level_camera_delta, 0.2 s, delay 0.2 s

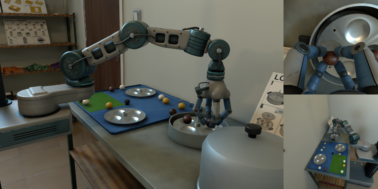R 257 341 789, 0 100 0, 6 0 100, 30, tips 0 -24 157, 24 0 157, 0 24 157, -24 0 157. Base. Camera 1243, 0 29 96, 100 -1 0

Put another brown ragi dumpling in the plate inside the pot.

R500523501500500499485t500503499i495500498m500495498r504500498 B500500500
